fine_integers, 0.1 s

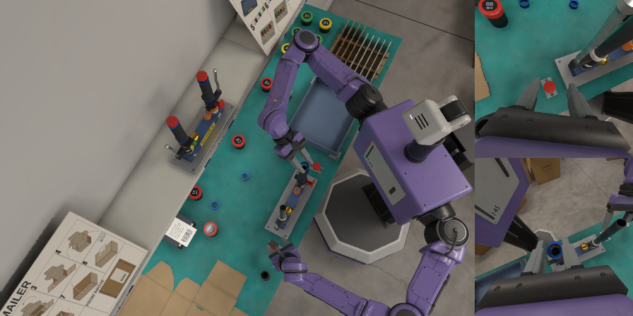R 345 -138 289, -27 65 -71, 92 39 0, 32. L 536 48 91, 5 -57 -82, -99 -10 1, 54. Base. Camera 605 214 1556, -4 -35 -94, -92 39 -10
34473,-13754,28882,-13456,-20201,-5593,3201,53591,4840,9054,19749,-17793,6148,5443,0,0,0

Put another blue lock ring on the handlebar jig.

34461,-13747,28904,-13451,-20197,-5595,2238,53989,4753,8506,20086,-17639,6243,5443,-28,1,1
